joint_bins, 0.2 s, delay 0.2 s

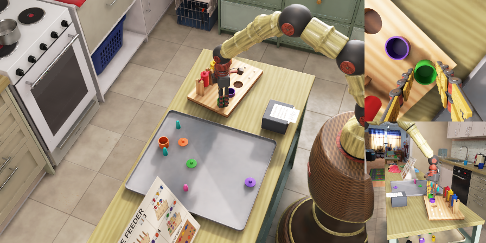R joints 34 31 33 76 1 39 -48, 562 -348 57, 1 1 -100, -23 97 1, 43. Torso joints 249. Base. Camera 557 1012 1580, 9 -63 -77, -100 -6 -7

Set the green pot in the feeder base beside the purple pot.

128 129 128 128 128 127 128 73 128 128 128 128
